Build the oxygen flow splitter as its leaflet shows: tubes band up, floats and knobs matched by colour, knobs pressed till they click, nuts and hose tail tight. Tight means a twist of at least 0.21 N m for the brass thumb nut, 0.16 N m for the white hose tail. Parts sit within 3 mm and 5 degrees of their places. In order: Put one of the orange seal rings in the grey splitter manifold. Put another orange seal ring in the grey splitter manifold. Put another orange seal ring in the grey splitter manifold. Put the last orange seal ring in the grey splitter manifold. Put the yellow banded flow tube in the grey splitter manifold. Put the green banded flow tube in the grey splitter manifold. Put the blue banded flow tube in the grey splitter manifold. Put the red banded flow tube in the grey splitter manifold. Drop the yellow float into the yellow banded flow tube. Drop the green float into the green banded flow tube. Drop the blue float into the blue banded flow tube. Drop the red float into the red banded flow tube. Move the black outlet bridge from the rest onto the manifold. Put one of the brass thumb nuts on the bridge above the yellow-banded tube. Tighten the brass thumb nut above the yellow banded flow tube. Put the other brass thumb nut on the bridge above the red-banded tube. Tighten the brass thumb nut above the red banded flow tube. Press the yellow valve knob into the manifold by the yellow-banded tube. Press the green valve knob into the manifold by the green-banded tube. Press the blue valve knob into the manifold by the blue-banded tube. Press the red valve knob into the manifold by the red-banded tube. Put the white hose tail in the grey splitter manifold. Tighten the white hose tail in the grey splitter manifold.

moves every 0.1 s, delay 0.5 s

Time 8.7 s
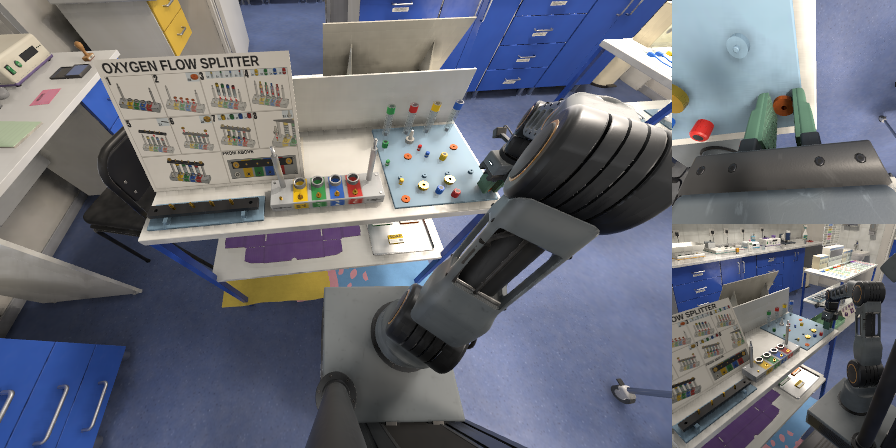C559 R608621353500600501599500511020e561540290

R451474500499500500500
R450475500
R450476499
R450476499
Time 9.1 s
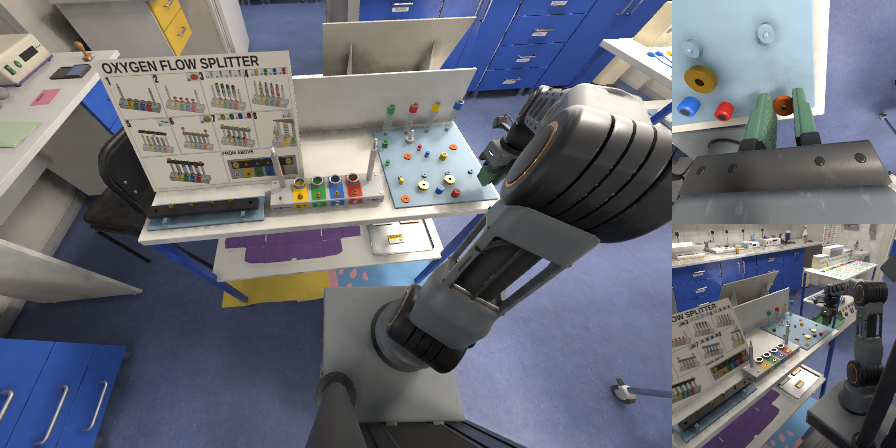C559 R600611353500600501599500511020e555536284

R450476499
R449476500
R449476500
R450476500
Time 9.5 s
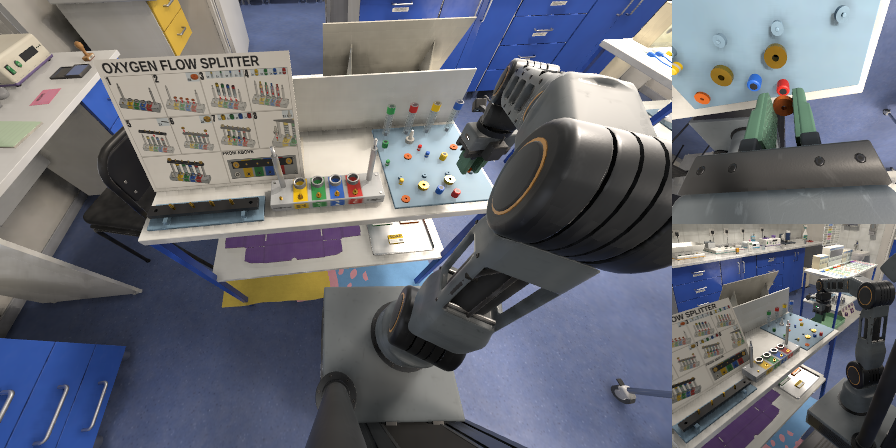C559 R582601353501600500599499511020e548534277

R450477500
R449478500
R447482500
R446487500
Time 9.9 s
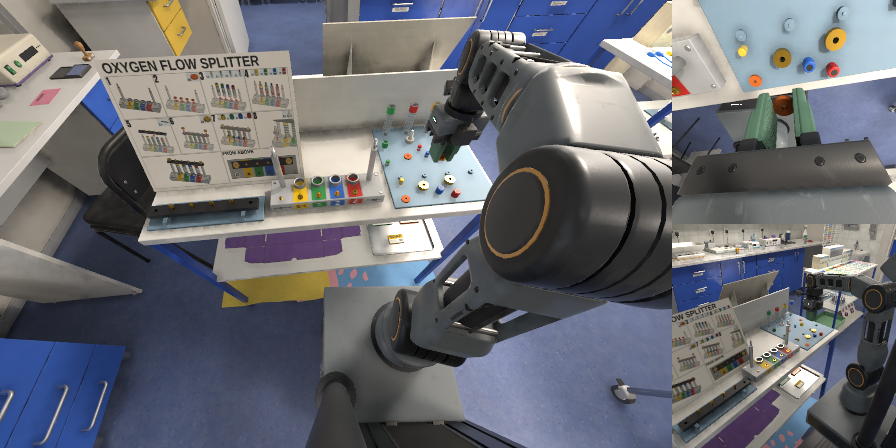C559 R561591353501600500599499511020e544533270

R445494500
R444500500
R445508500
R447515500
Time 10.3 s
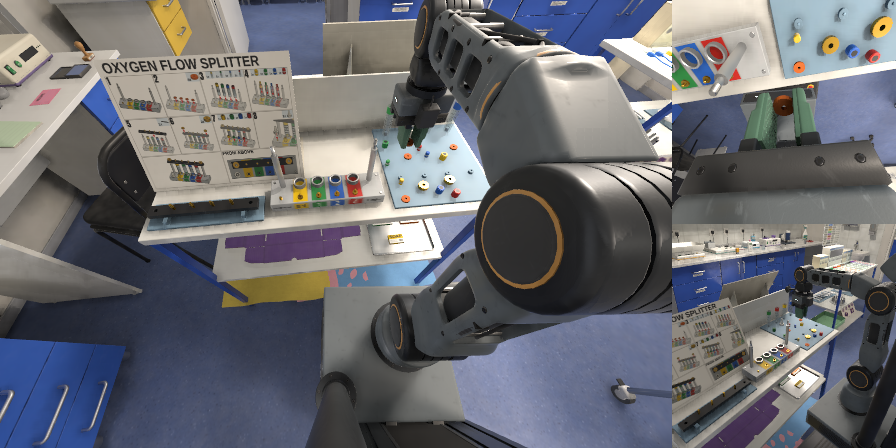C559 R540581353501600500599499511020e543533268

R452524500
R459532500
R470538500
R479541501
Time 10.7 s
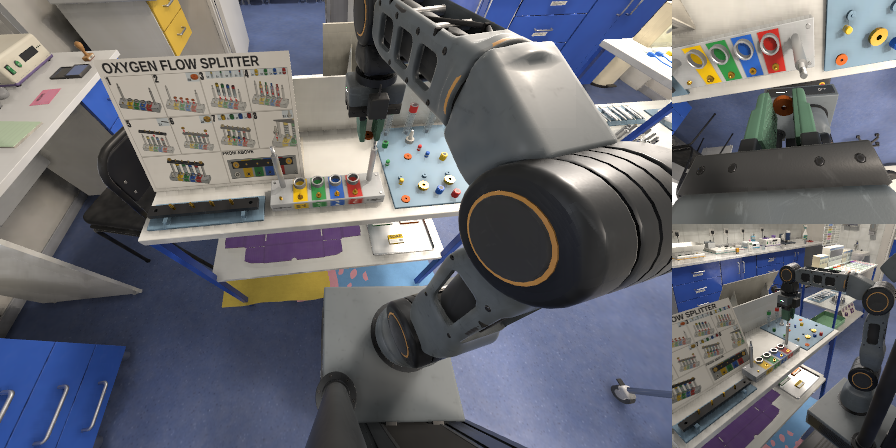C559 R516578353501600500599499511020e540534272

R487542501
R493541500
R497532499
R499521500
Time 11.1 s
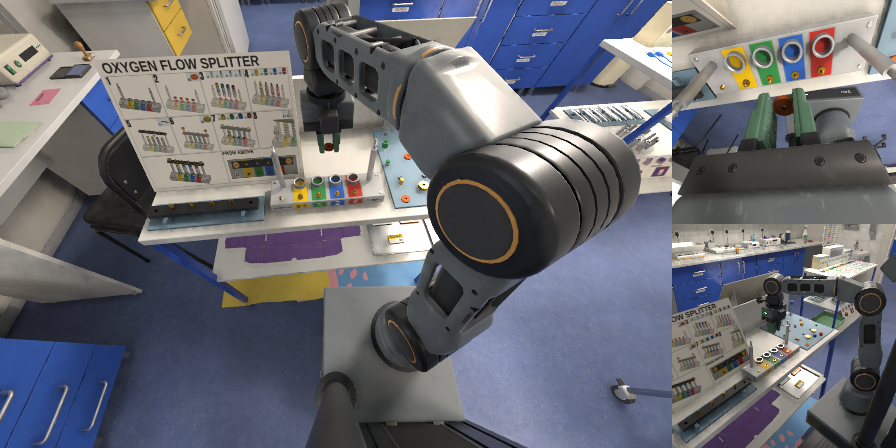C559 R496587353501600500599499511020e536535278

R500510500
hold
hold
hold
